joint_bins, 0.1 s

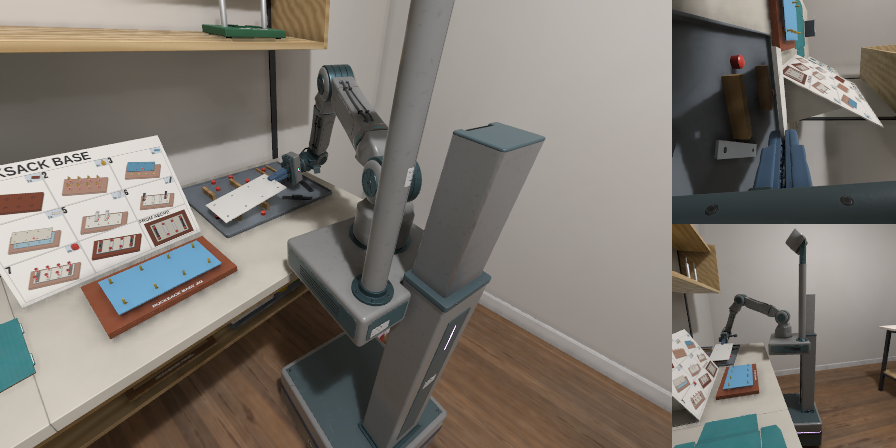R joints 12 62 -4 92 -115 -93 -68, 546 71 84, -16 97 -19, -4 19 98, 2. Torso joints 552. Base. Camera -375 513 593, 64 -53 -56, -59 -80 8

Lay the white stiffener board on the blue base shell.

125 120 124 141 130 128 122 0 127 128 128 128
